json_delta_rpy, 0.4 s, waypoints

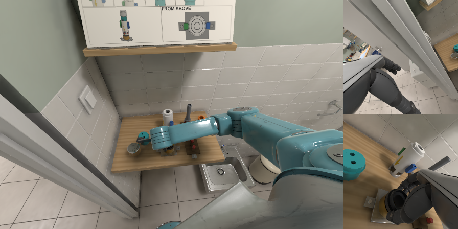R 440 -185 55, 0 1 -100, 69 -72 -1, 54, tips 15 11 124, 22 79 125, 5 80 125. L 284 293 508, 0 0 -100, -100 0 0, 96, tips 15 12 123, 21 -106 124, 4 -106 125. Base. Head -28 45. Camera 126 -38 605, 62 -33 -71, -47 -88 0

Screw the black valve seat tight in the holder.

{"right": {"position": {"x": -2.0, "y": -2.8, "z": -0.4}, "rotation": {"roll": -0.7, "pitch": -0.1, "yaw": 6.1}, "grip": 0.61, "thumb": {"thumb_x": -0.3, "thumb_y": -3.0, "thumb_z": 0.1}, "index": {"index_x": 0.1, "index_y": 3.2, "index_z": 0.0}, "middle": {"middle_x": 0.0, "middle_y": 2.6, "middle_z": 0.0}}, "left": {"position": {"x": -0.1, "y": -0.2, "z": 0.1}}, "base": {"forward": -0.2, "left": 0.1, "turn_left": 0.0}, "head": {"pan": 0.1, "tilt": -0.1}}
